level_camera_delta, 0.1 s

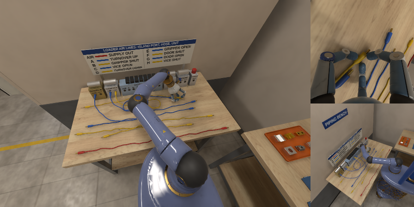R 193 700 602, 53 84 -11, 23 -27 -94, 24, tips 0 -20 133, 17 10 132, -18 10 133. Base. Head -12 52. Camera 710, 0 79 62, 100 0 0

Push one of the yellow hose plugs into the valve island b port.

R499506501500503500494t500504500i497499500m504497500 B500500500
